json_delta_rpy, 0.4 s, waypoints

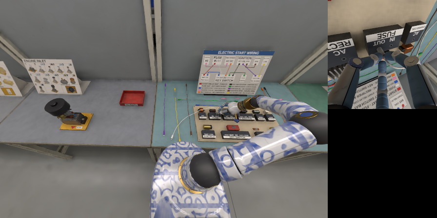R 470 -277 74, 28 43 -86, 46 73 51, 8, tips 0 -8 147, 12 7 147, -12 7 147. Base. Head 0 55. Camera 12 151 769, 57 0 -82, 0 -100 0

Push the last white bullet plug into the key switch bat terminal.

{"arm": {"position": {"x": -4.5, "y": -2.8, "z": 19.5}, "grip": 0.05, "thumb": {"thumb_x": 0.0, "thumb_y": 0.2, "thumb_z": -0.1}, "index": {"index_x": -0.4, "index_y": 0.0, "index_z": -0.5}, "middle": {"middle_x": -0.4, "middle_y": -0.2, "middle_z": -0.7}}, "base": {"forward": 0.1, "left": 0.1, "turn_left": 0.0}}
